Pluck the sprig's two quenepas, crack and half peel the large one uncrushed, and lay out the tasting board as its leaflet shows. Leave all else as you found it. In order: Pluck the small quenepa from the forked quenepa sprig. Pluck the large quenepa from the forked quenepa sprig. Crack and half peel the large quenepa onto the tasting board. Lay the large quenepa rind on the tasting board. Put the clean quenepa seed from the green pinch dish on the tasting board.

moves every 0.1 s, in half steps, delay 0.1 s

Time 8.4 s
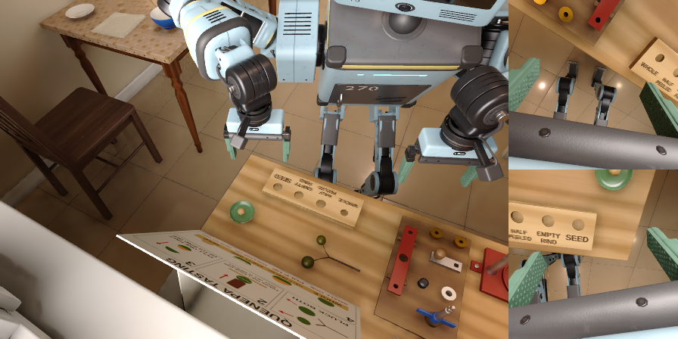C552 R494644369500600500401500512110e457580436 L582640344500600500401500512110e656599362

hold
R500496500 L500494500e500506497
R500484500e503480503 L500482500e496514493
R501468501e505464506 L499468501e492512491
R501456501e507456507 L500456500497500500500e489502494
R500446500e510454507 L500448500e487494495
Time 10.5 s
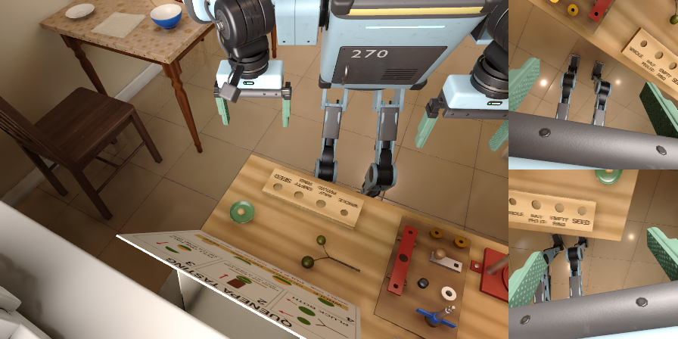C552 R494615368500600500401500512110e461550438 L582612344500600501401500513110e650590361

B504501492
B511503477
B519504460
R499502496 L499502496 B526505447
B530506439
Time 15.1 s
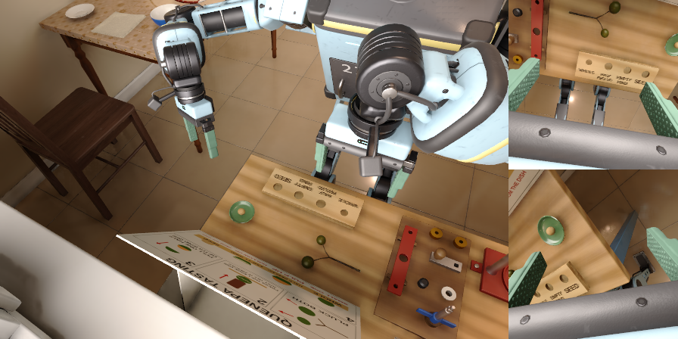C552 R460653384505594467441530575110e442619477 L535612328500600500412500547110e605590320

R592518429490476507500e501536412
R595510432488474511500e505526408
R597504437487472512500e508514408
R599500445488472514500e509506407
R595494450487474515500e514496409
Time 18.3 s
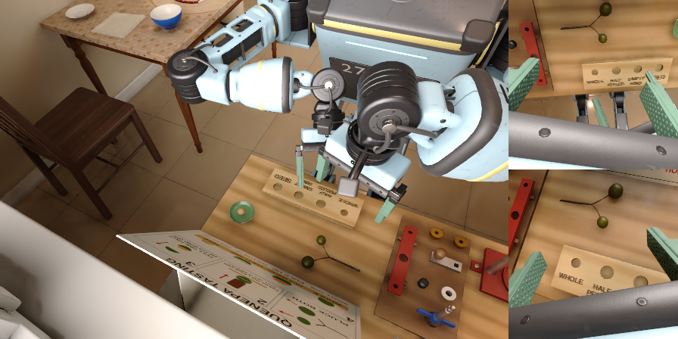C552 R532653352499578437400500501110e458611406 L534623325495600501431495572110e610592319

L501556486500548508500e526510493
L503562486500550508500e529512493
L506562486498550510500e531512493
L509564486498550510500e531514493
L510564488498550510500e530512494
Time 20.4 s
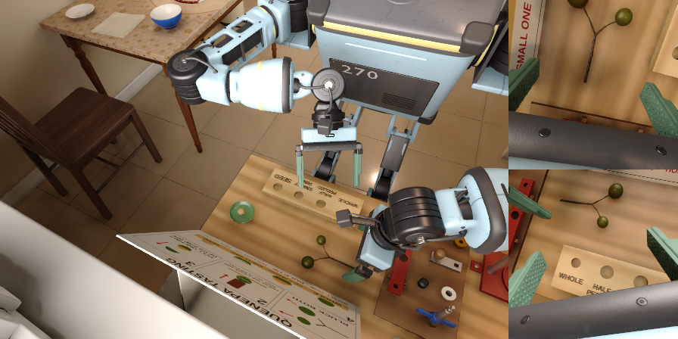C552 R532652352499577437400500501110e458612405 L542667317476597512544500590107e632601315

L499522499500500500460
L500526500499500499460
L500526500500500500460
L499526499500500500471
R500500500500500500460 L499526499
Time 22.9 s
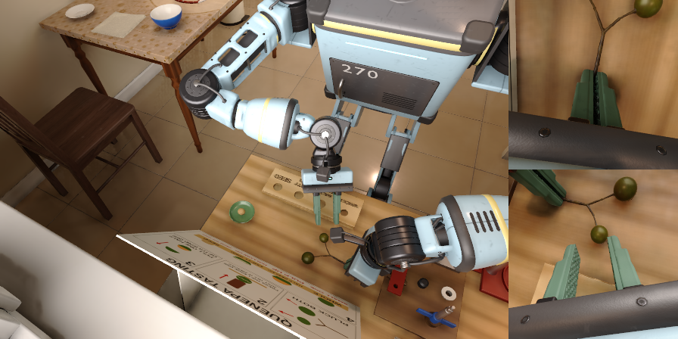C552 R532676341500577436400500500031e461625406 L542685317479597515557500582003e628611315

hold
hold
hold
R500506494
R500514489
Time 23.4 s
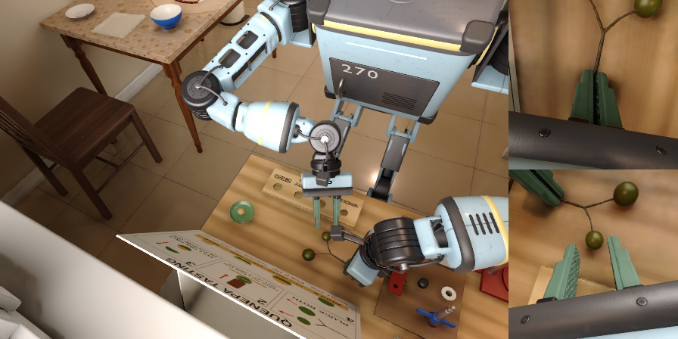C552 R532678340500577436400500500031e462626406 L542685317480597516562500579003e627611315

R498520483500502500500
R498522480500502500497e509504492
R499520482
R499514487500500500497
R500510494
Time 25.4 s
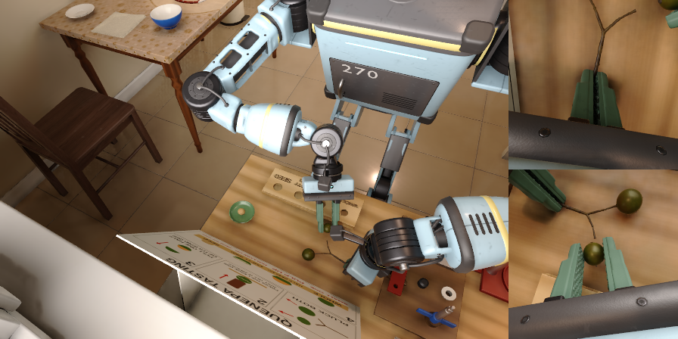C552 R533678338500578438400499498022e463625404 L542685317480597516562500579003e627611315

R546490542530464505500
R549498544532462506500
R538500536525468504500
R525500524517478501500
R511500512508488500500
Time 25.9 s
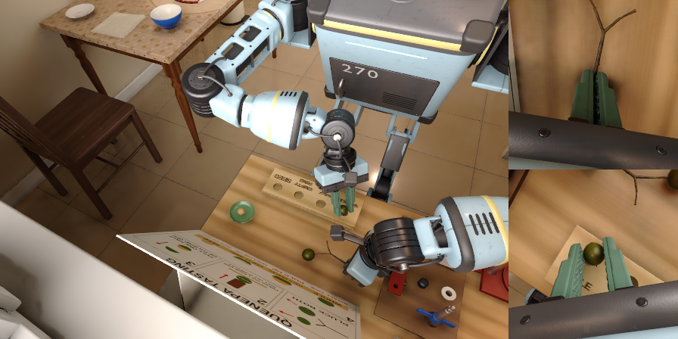C552 R544675348512591461405499468022e466616398 L542685317480597516562500579003e627611316

hold
hold
R500508500500500500495
R500516503
R501522504
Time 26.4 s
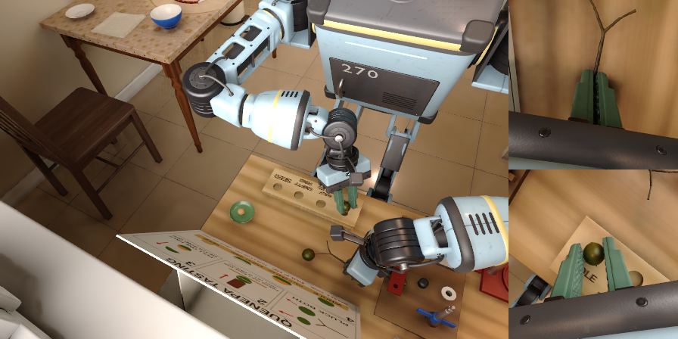C552 R545675350514593465407500463022e466616398 L542685317480597516562500579003e627611316

R500526503
R500522503e503506500
R499514501
R500506500
R500502500500500500510
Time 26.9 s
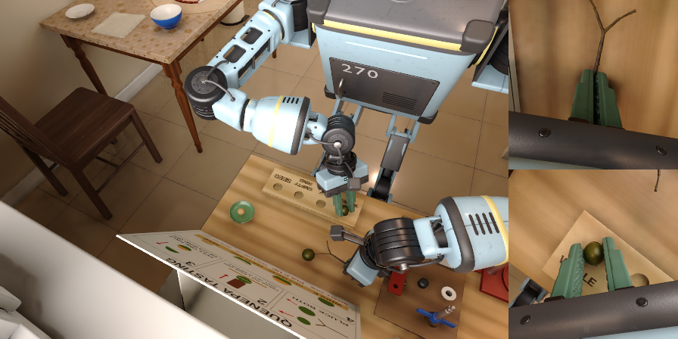C552 R545681351514593465407500463022e467618398 L542685317480597516562500579003e627611316

hold
hold
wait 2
R500498500
R500494500
R499482499
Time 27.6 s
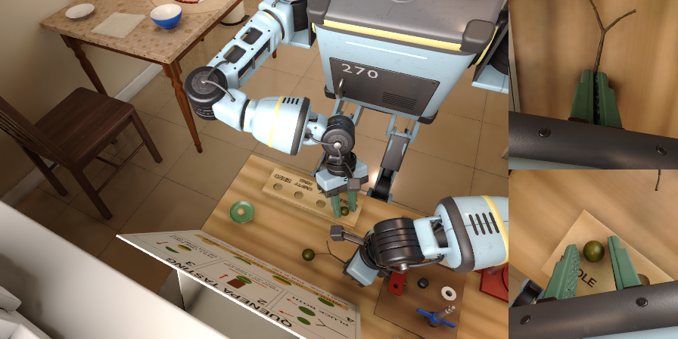C552 R545681351514593465407500463032e467618398 L542685317480597516562500579003e627611316

R496472496501494501506
R485472484501478504500
R471478472503462506500e483460508
R460486463501448507500e480452510
R455494457500438508500e481462512
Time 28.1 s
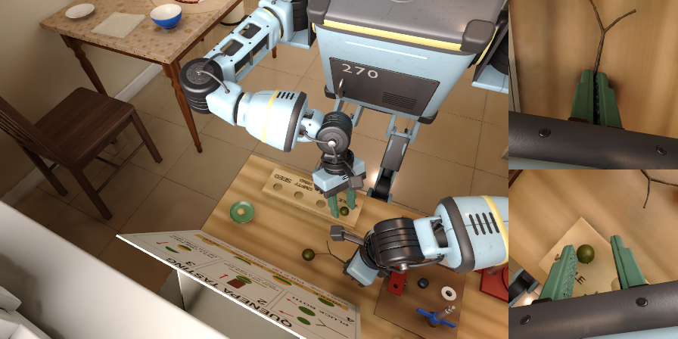C552 R542675347517593468414498449038e464612399 L542685317480597516562500579003e627611316

R452498454498436507500
R454498456497436506500
R452498457497436506500
R452498457496436504500
R454498456493436501500
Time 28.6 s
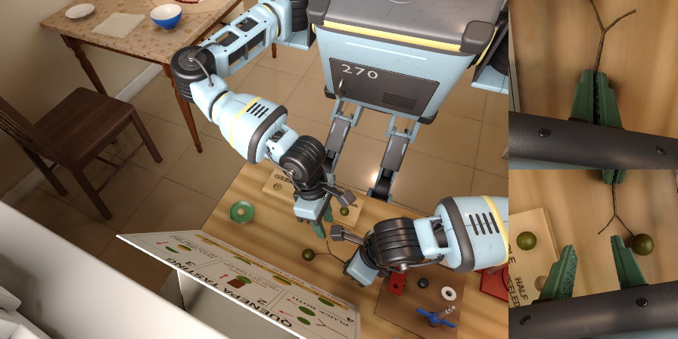C552 R529674335527594480458492410038e461607401 L542685317480597516562500579003e627611315

R461504460493442501500
R469510466493450501500e516510485
R484516477494468500500e513512491
R495516488497486500500e509510495
R502510496499496501500
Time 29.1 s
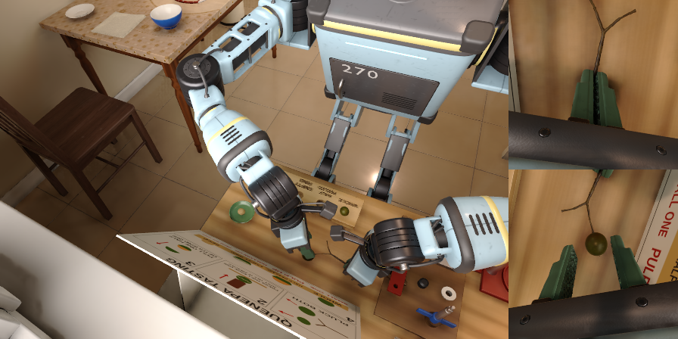C552 R520676326534593489504487401038e464611399 L542685317480597516562500579003e627611316

R501504499
hold
hold
R503508500
R507518499
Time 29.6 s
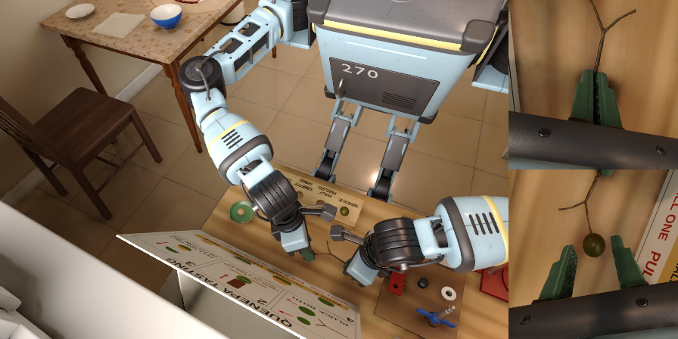C552 R520677325534593489506486401038e465612398 L542685317480597516562500579003e627611316

R510526499
R509526498500500500495
R506520497
R504514499499500499495
R504508499
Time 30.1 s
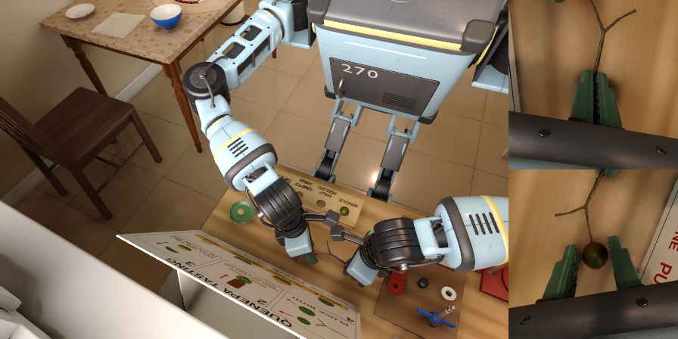C552 R522683325534593489506486401029e467615397 L542685317480597516562500579003e627611316

R503506500500500500495
hold
R503504500500500500495
hold
R500504500
R497502500
R494498500
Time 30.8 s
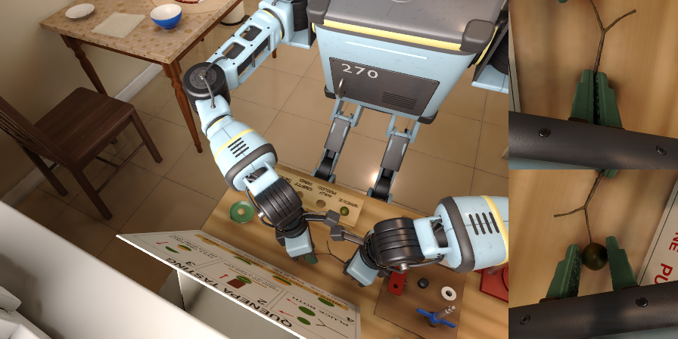C552 R522683325534593488506486401028e467616397 L542685317480597516562500579003e627611316

R492486500
R487468501501500501500
R493452504
R498448507501504499500 L500502500500500500517
R505446514503516492500e478474518
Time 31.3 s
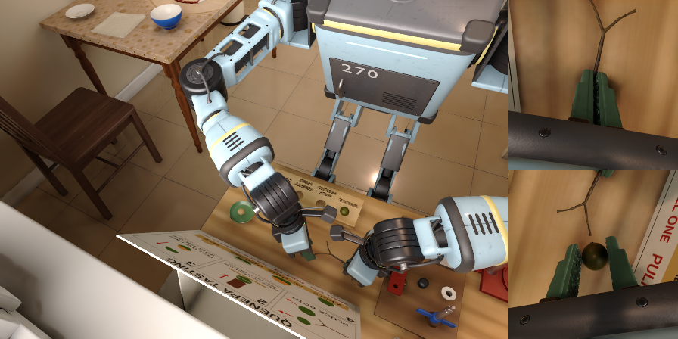C552 R520677325534593489506486401028e465613398 L542685317480597516562500579003e627611316

R510450520506532483500e471476527 L500500500
R513452523511548474500e465486535 L499496496
R515452522514560465500e461496544 L499488499
R516450523517564462500e463498545 L500468500
R517448525520562460500e467496544 L501448499500498500520
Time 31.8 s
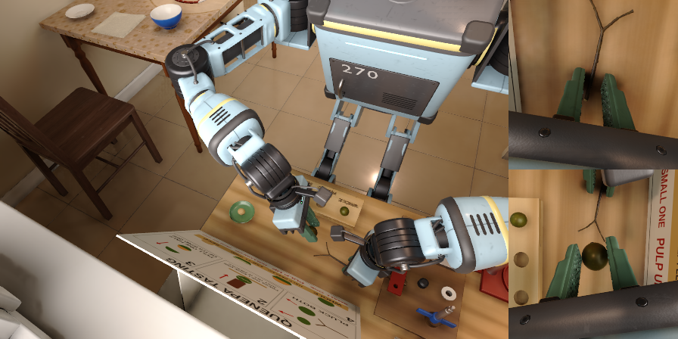C552 R523663330546587481469496405028e457608406 L542684317480597516562500579020e628611315

R516450526526560457500e468500545 L503438503504492502500
R513450523527558456500e473498541 L502436509510484505500
R515450522529556454500 L503440519521468508500
R516448523529554452500 L499442528531452510500e541486500
R515448525532550449500 L499444534538444511500e545490502
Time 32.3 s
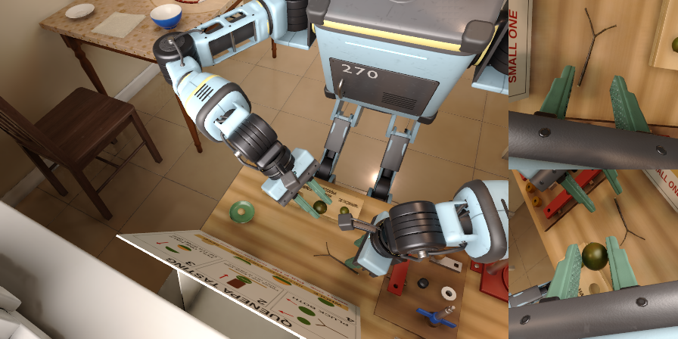C552 R527649337563571468429536440028e449607418 L542668319474594520550495587040e633604315

R515448525535546449500 L499444534542444510500
R515450525536544448500 L500444533546444509500
R513450523538542446500e484494539 L500444535549446506500
R512448525541536444500e486496538 L500442535551450505500
R512446525539532442500e487500536 L499442534554452502500
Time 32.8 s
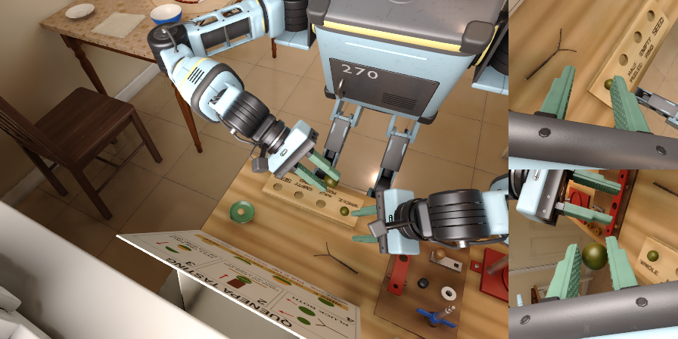C552 R531634343575549456442581491028e443606430 L542652328451579536502460592040e646603316

R513448526541530441500 L501444534558454501500
R513448526543526441500 L501444534559458500500
R513448526543522441500 L501442534561462498500e534502510
R512446525542518439500 L500440533564464498500e535500511
R510446526544514438500 L502440531565468497500e532506511
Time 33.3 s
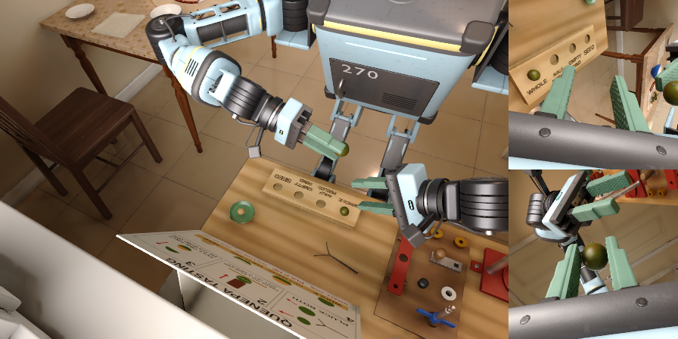C552 R535620350582523448498593537028e441606439 L543636338433556548469420551040e657604319

R509452524541510441500 L503442533567472496500e529512511
R508462517530506453500e501540516 L503442533568476494500e525520510
R505474512520504468500e502534509 L503440533570480493500e521534511
R504488507512502484500e501518504 L504442531570484493500e516548512
Re501506501 L504440531570488493500e514554512
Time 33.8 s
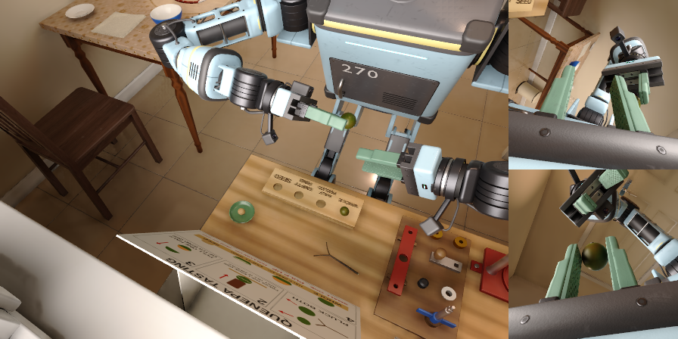C552 R537608356583501444541566562028e440613444 L543620346421526555459410484040e664608321

L503442530564492493500e507548510
L504446528554494494500e505536509
L505458523535496497500e503520506
L504472516517500501500e500510503
L501486507e497504500
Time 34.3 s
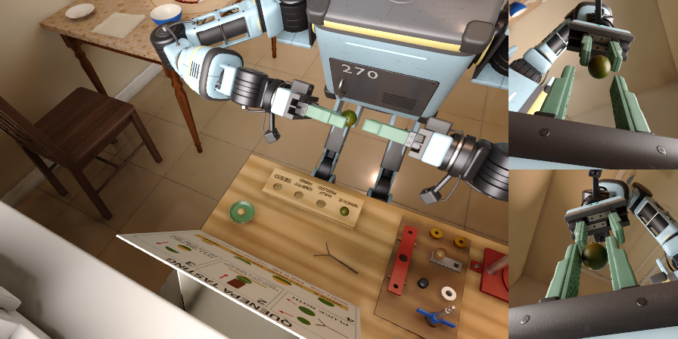C552 R537607356583500444543564564028e440614444 L545605354417502556457434438040e666618324

Le497502500
L499500501500500500500
hold
R500500500 L500502500
hold
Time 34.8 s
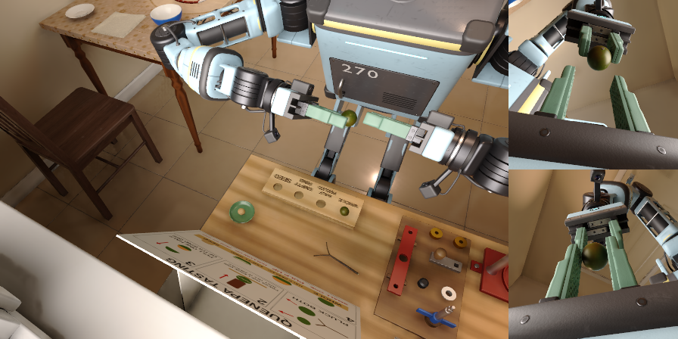C552 R537607356583500444543564563028e440614444 L545603355417500556457436436040e666619324

L494498503
L490496507e487506495
L484496509e480508494
L480496510e476506492
L478496512e478500491
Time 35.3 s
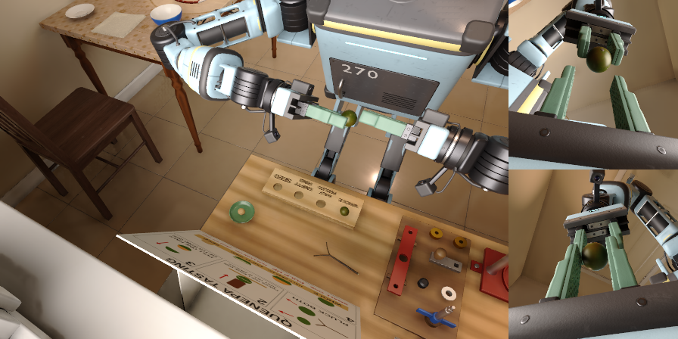C552 R537607356583500444543564564028e440614444 L543603356417500556457436437040e664620323

L480498510500498500497e478506493
L484500509e482504495
L488502505500500500497
L494502503
L497502500500500500497
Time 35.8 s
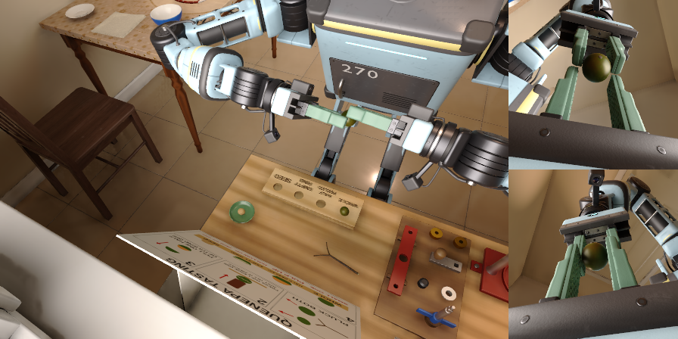C552 R537607356583500444543564563028e440614444 L538602359417500556457436436034e658621321

hold
L500500500500500500497
hold
L500500500500500500497
hold
hold
L500500500500500500497
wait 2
R500500500500500500510
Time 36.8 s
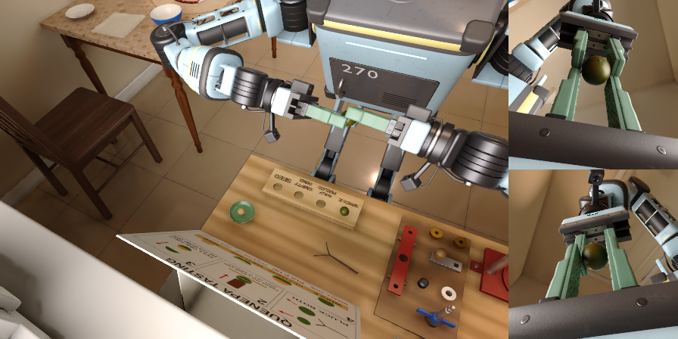C552 R537607356583500444543564563028e440614444 L537603359417500556457436436028e658621321

R500500500500500500504
hold
hold
hold
R501500499
hold
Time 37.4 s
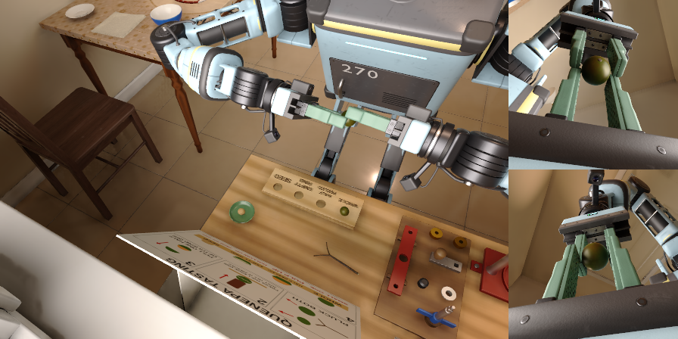C552 R537607356583500444543564563032e440614444 L537603359417500556457436436028e658621321

R503500497
R503500497500500500495
hold
R500500500500500500495
hold
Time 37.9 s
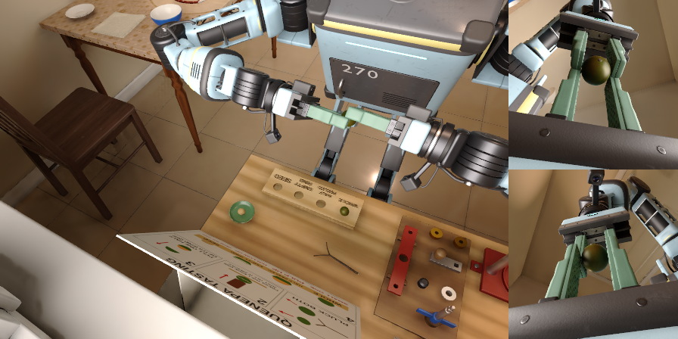C552 R538607356583500444543564563028e440614443 L537603359417500556457436436028e658621321

hold
R500500500500500500505
hold
hold
hold
hold
L500500500500500500493
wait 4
R499500499500500500508
hold
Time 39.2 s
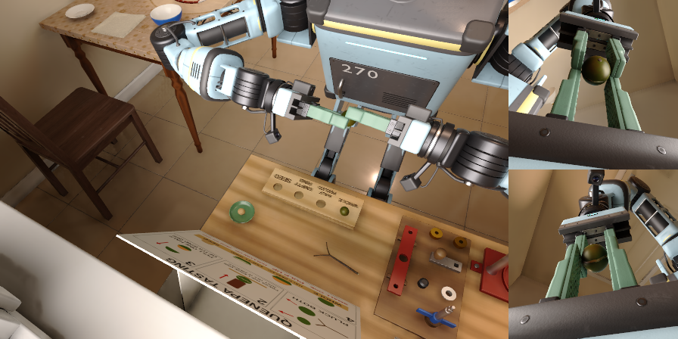C552 R537607356583500444543564563028e440614443 L537603359417500556457436436027e658621321

R500502497
R500504497
R500506494
R499508493 L500498503
R499512490
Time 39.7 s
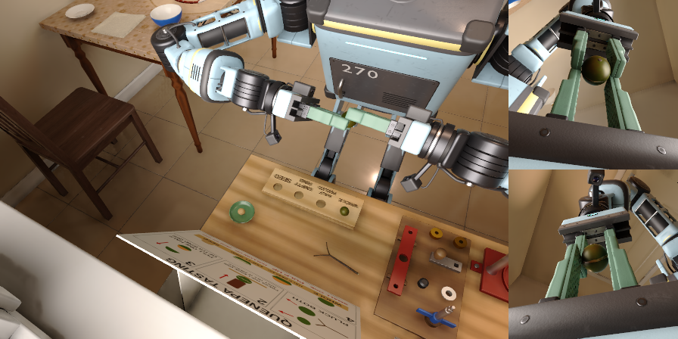C552 R538608355583500444543564563028e441615443 L537603359417500555457436436027e658620321

R499512487
R495514488
R486516494
R470518503
R460516510
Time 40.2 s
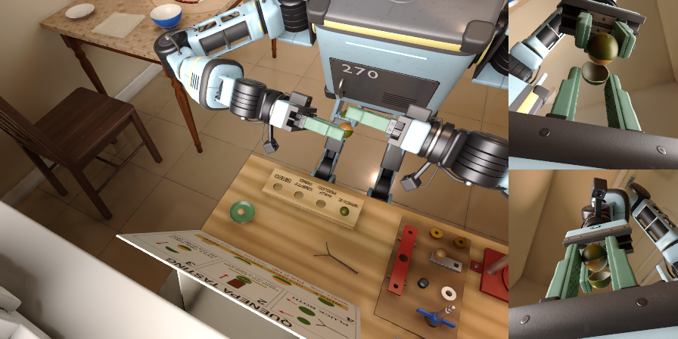C552 R535612353583500444543564563028e441619442 L537603359417500556457436436028e658621321

R464512511
R473508509
R486504505
hold
hold
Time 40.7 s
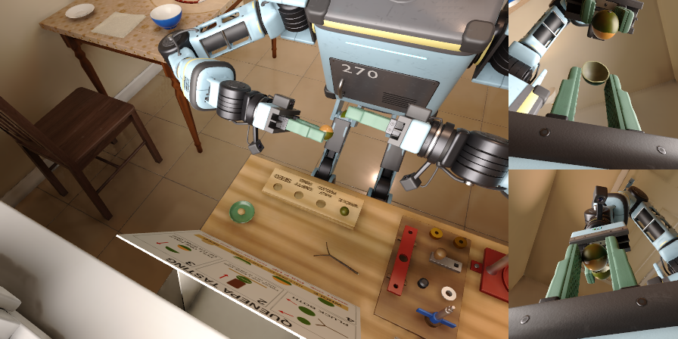C552 R528615355583500444543564563028e441624450 L537603359417500556457436436028e658621321

R501510499504498504500 L501510499486500502500
R501520499510496507500 L503522497472502504500
R500534500516494512500 L504538496453504508500
R499546501522492518500 L506552495436504510500
R497550503525492524500 L507556493430508510500e506482497
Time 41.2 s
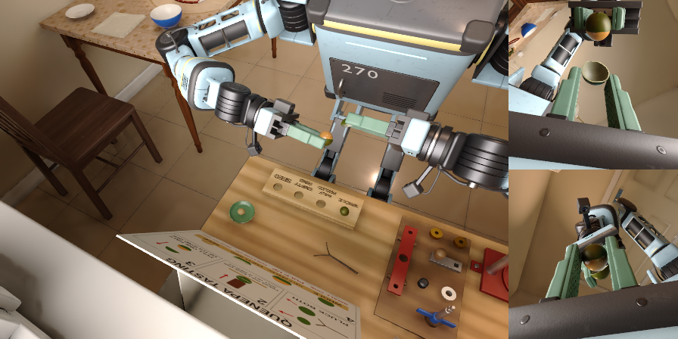C552 R528620355585511448536561571028e441621449 L538609358418511556460419457028e658620321

R499552501525492524500 L509558492430512510500e503482497
R499552501526492522500 L510558491429516511500
R497552503526492522500 L509558492427520510500
R494552503526494525500 L509558492430524507500
R496552504526494525500 L509556492432526506500
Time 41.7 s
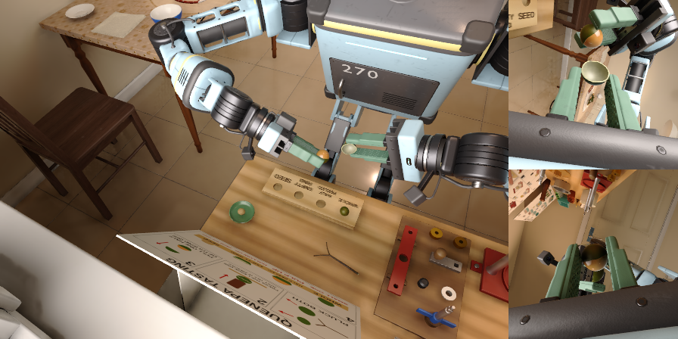C552 R527635356583540461518548586028e440612443 L540625356423540550469408525028e659617321

R496550504525494524500 L510556491432530506500e489488494
R496550504525494524500e509472462 L510558491433534504500e486488494
R494550503523496525500e512470459 L510556491438536503500e483492494
R494550503523496525500 L510556491439540502500e480494494
R494550503523496525500 L512556489441544500500e475496493
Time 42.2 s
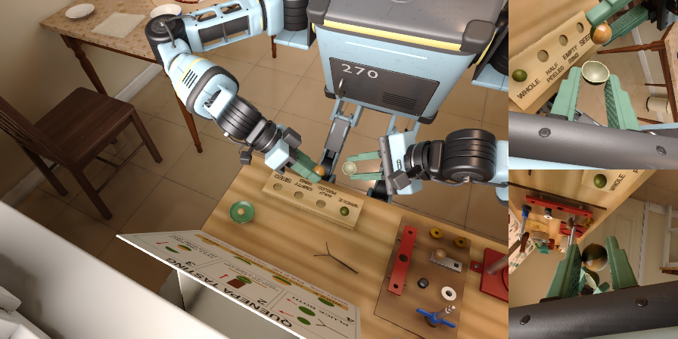C552 R526649357572565477504529596028e442604433 L543641354435565540491441580028e655615319

R494548503524496526500 L512556489443546498500e473494492
R493548504524496526500 L512556489445548496500
R493548504523496525500 L512554489446550495500
R493548504519498523500 L512554492456546494500
R494546503515498519500 L510552491465538494500
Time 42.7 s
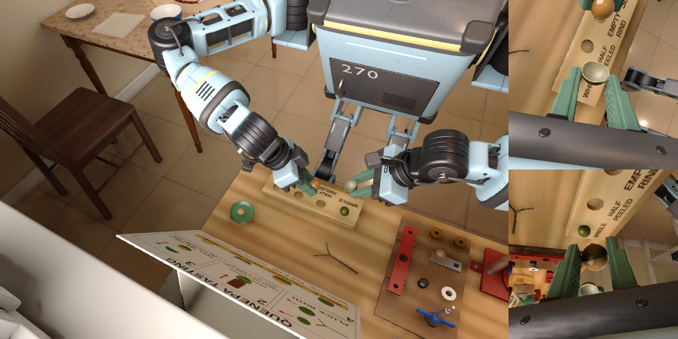C552 R524662358555583497496506600028e447600420 L546656351452584526532489594028e648614317

R496544501509500510500 L509550492478524496500
R497542500504500504500 L507548493492510497500
R500532500e505510493 L504536496
R500520500e505502493 L503524497
R499510499
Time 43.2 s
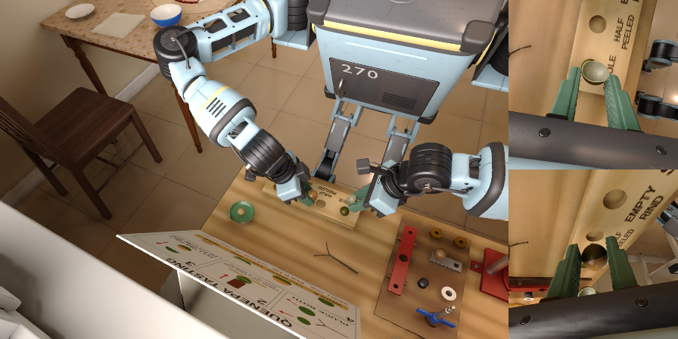C552 R524673358549587502495500600028e451602415 L548668349459588522546500589028e646618317

hold
L500498500499500501500
hold
hold
R507504502
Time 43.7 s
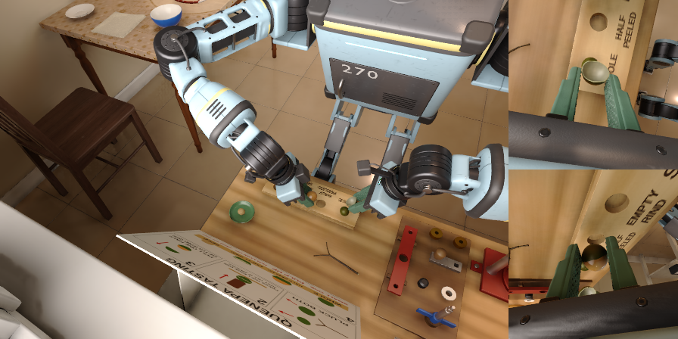C552 R523674358549587502495500600028e451602414 L548669349458588521546501589028e646618318

R514508503
R524514502
R530520503
R530522503
R527520503
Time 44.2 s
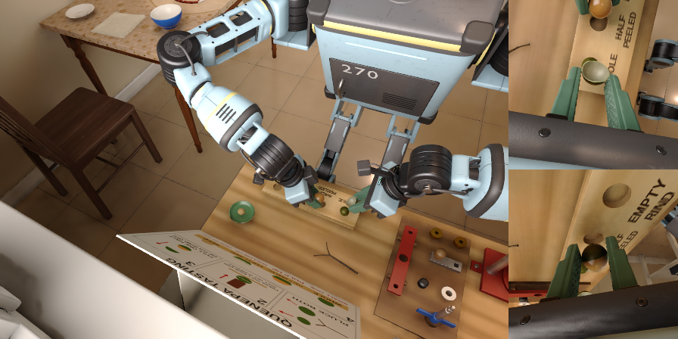C552 R529678359549587502495500600028e452604412 L548669349458588521546500589028e646618318

R517516501
R508512500
R503506500
R500502500500500500512
R500500500
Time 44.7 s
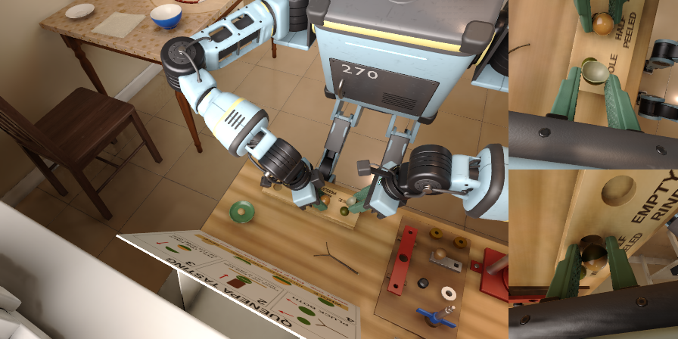C552 R532681359549587502495500600029e454606409 L548669349458588521546500589028e646618318

hold
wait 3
R500496500
R500484500
R497472500500500500497
R489462500500498503500 L497502500
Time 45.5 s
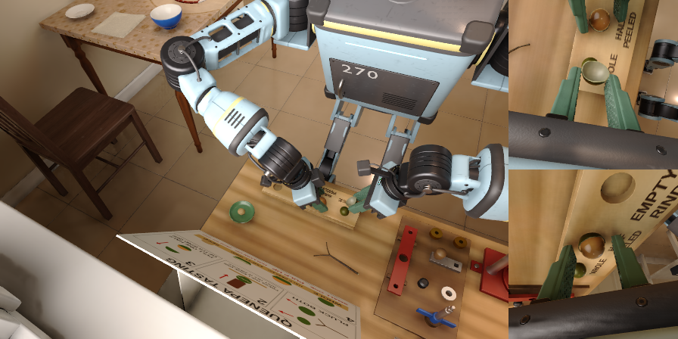C552 R532679359549587502495500600040e454605409 L548669349458588521546500589028e646618318

R476456500497496506497 L490502504
R449468498495488513500e489466518 L474504513e469498496
R422486495492482521497e489468518 L458506522
R405500495489476526500e486472524 L444508527
R395508496489472529500 L436510531
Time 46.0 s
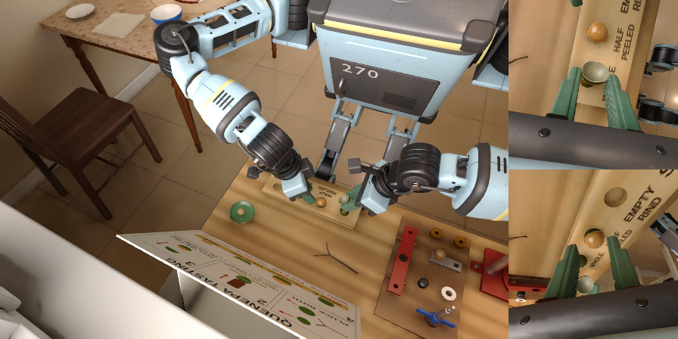C552 R524671358542591502489503599031e451598413 L544670351458588521546501589028e640619317

R393508493490472531500 L433510534
R391510494493472531500 L433512534500502500500
R393508493493472531500e494484514 L435510533
R400508494495472530497e495482513 L438510530e432504511
R422504495498478524497 L452508522
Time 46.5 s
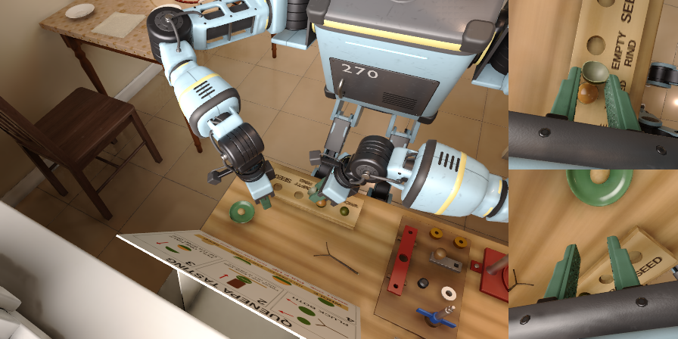C552 R492673357513599501460504591031e448593419 L525673361459588522547500588028e619623319

R448500496498486515500 L468504516501500501500
R475502499500494508500 L486502508
R493500498500498503500
hold
L500500500
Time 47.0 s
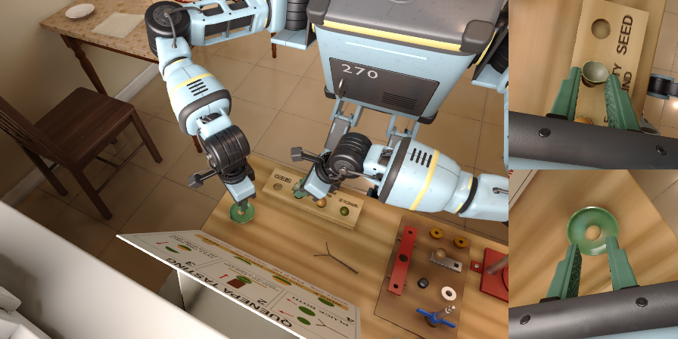C552 R479674356500600500449500586028e448592421 L517674364458588522547500588028e611623321

R500502500 L500502500
R500510500 L499508501
R500520500 L500516503
R500530500 L501522501
R499536501 L500524500
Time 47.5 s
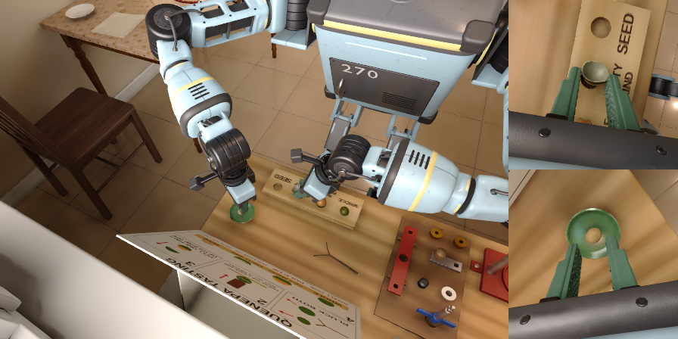C552 R479677356500600500448500586028e448593421 L517677365458588522547500588028e611624321

R499534501 L500520500
R499526499500500500493 L500512503500500500513
R500518500
R500510500
R500506500500500500493
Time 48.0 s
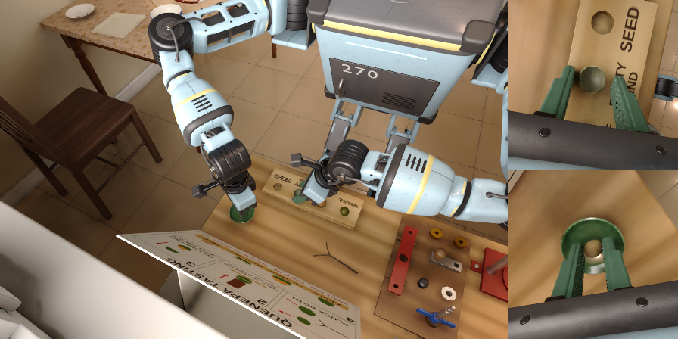C552 R479684356500600500449500586021e448598419 L517680365458588522547500588041e611627322

hold
L500494497
L500486497
R500500500500500500493 L501472499
R500496500500500500504 L509458498500500497530
